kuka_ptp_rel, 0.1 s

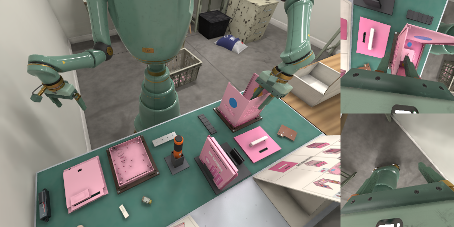R joints 28 -7 17 92 106 148 101, 463 -293 90, 0 0 -100, 0 -100 0, 110. L joints 37 90 -58 94 120 -65 -39, 368 514 148, 15 -22 -96, -82 -57 0, 37. Torso joints 407. Camera 860 218 637, -61 -9 -79, -15 99 1

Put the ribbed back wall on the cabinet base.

L: PTP_REL {A1 0.06, A2 -0.02, A3 0.08, A4 0.00, A5 0.03, A6 -0.19, A7 0.11}
L: GRIP(51.7)
